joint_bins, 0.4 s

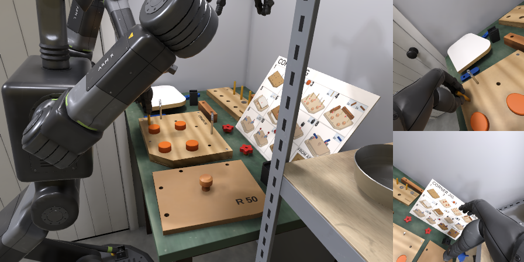R joints 140 18 -78 68 -90 106 -129, 492 -78 433, 0 0 -100, 100 0 0, 96, tips 15 -12 123, 21 106 124, 4 106 125, -13 107 122, -28 104 102. L joints 168 -1 -134 137 135 -69 172, 275 163 89, 8 6 -99, 1 -100 -6, 0, tips 15 -39 124, 24 -55 126, 6 -51 124, -10 -43 57, -22 -42 52. Torso joints 209. Base. Camera 159 -761 492, 27 84 -47, 95 -30 1

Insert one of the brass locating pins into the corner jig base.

128 128 128 128 128 128 128 255 128 128 128 128 128 128 128 128 128 128 128 128 128 128 128 128 119 123 129 128 140 128 0 128 128 128 128 128 128 128 128 128 128 128 128 128 128 128 128 128 128 128
